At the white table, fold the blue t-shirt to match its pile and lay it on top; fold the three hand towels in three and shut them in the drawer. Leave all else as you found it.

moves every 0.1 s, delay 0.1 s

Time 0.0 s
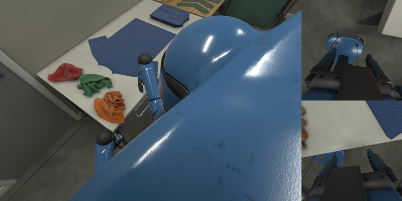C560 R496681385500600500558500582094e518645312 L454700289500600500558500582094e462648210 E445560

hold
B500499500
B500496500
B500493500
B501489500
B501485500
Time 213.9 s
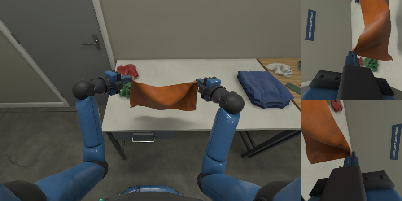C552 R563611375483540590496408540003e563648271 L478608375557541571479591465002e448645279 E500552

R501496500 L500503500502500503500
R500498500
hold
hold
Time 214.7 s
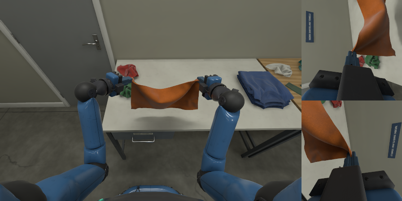C552 R564609375486540591495408540003e563647272 L478610375555541572475591468002e448645279 E500552

hold
hold
hold
hold
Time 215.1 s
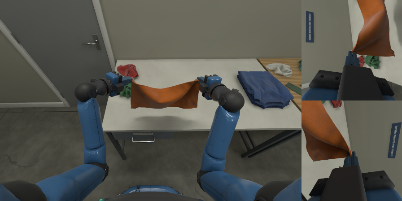C552 R564609375486540591495408540003e562647272 L478610375555541572475591468002e448645279 E500552

hold
hold
hold
hold
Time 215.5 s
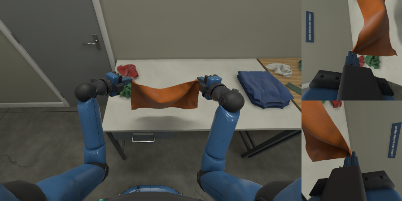C552 R564609375486540591495408540003e562647272 L478610375555541572475591468002e448645279 E500552

hold
hold
hold
hold
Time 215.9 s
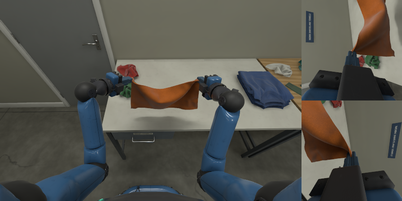C552 R564609375486540591495408540003e562647272 L478610375555541572475591468002e448645279 E500552

hold
hold
hold
hold
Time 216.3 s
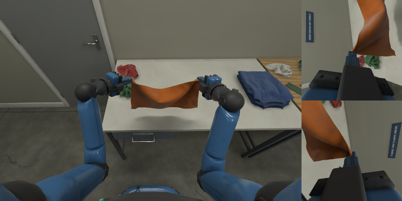C552 R564609375486540591495408540003e562647272 L478610375555541572475591468002e448645279 E500552

hold
hold
hold
hold
hold
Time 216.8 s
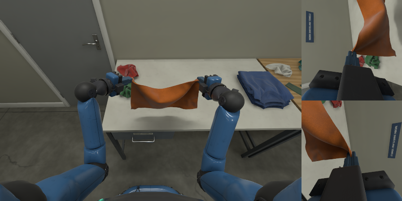C552 R564609375486540591495408540003e562647272 L478610375555541572475591468002e448645279 E500552

hold
hold
hold
hold
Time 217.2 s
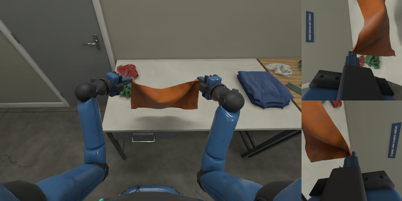C552 R564609375486540591495408540003e562647272 L478610375555541572475591468002e448645279 E500552

hold
hold
hold
hold
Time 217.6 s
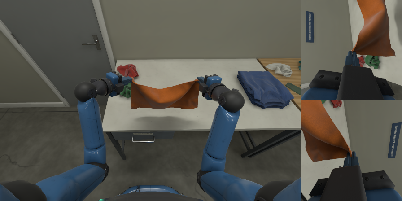C552 R564609375486540591495408540003e562647272 L478610375555541572475591468002e448645279 E500552

hold
hold
hold
B501500498
B505500494
